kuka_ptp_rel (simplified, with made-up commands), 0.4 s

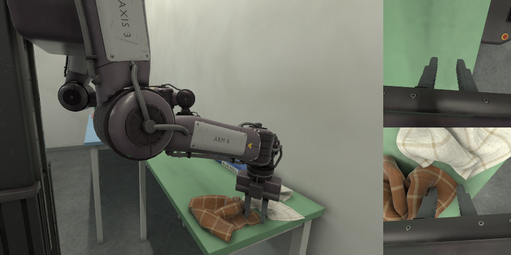R joints 3 4 -10 77 -21 -78 -6, 443 -164 14, 1 0 -100, 59 -81 0, 31. L joints -16 5 -18 110 -3 -93 -69, 350 127 112, 0 0 -100, -100 0 0, 30. Torso joints 871. Base. Camera 58 -521 365, 44 88 -21, 90 -44 3

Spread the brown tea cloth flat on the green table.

R: PTP_REL {A1 0.05, A2 0.01, A3 -0.11, A4 -0.03, A5 0.06, A6 0.00, A7 0.04}
R: GRIP(26.5)
